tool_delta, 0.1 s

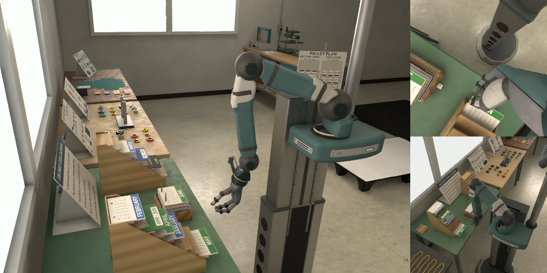R 63 780 1158, -84 54 -11, 52 84 13, 14, tips 15 32 125, 22 61 125, 4 61 125. Base. Camera 1750, 1 38 92, 100 -2 0

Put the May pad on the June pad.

R501500500500500500499t500500500i500500500 B542500500
